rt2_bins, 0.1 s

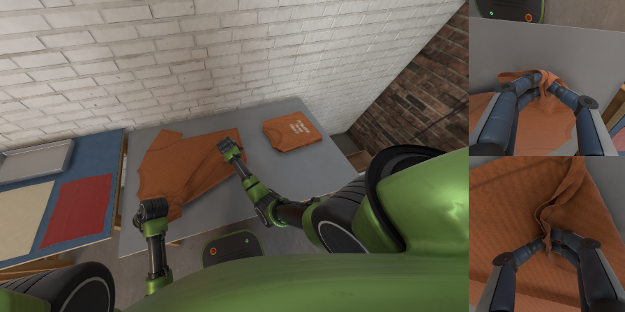R 585 -113 18, -5 -1 -100, -96 26 5, 1, tips 0 -9 142, 12 10 144, -12 9 144. L 306 286 87, 7 1 -100, -1 100 1, 0, tips 0 6 142, 12 -8 145, -12 -7 145. Base. Head -15 58. Camera 99 -17 855, 51 -14 -85, -26 -97 0

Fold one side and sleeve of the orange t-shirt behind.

0 127 126 130 128 128 128 255 128 128 128 128 128 128 128 128 128 128 128 128 128 128 128 255 128 128 128 128 128 128 128 128 128 128 128 128 128 128
